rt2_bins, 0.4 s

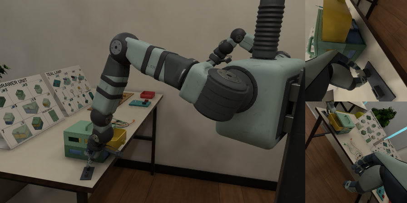R 414 -311 1096, 1 1 -100, 77 63 1, 32, tips 13 17 105, 17 61 106, 3 61 106, -10 62 102. L 550 255 831, 27 33 -90, -75 66 1, 8, tips 13 -25 104, 13 -54 105, 6 -36 55, -9 -34 50. Base. Camera -167 724 1323, 63 -73 -27, -75 -66 4

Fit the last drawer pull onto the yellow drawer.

0 128 128 128 128 128 128 155 128 128 128 128 128 128 128 128 128 128 128 128 127 127 141 128 128 128 255 128 128 128 128 128 128 128 127 126 128 127 126 128 128 128
